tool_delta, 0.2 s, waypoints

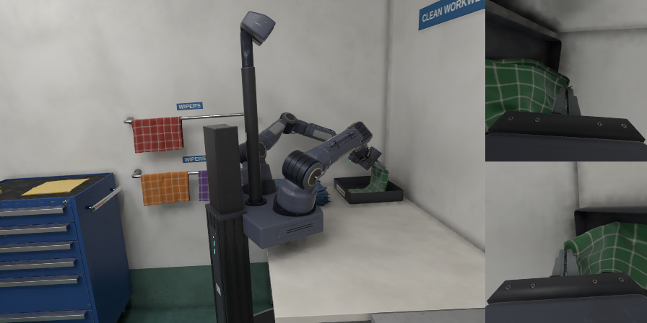R 699 448 1627, 78 60 17, -62 79 7, 3. L 689 448 1753, 79 61 6, 60 -79 6, 4. Base. Camera 1420, -1 22 98, 100 7 0

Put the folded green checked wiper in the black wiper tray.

R506511534503501500497 L499489534497500500496
